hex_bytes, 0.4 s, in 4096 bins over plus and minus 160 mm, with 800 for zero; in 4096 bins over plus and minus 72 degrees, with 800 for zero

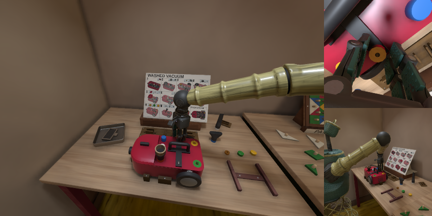R 96 470 469, 0 100 0, -41 0 91, 37. Base. Camera 625, 0 52 85, 100 0 0

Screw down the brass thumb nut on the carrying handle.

8098018017FD7F02D9AAA800800800
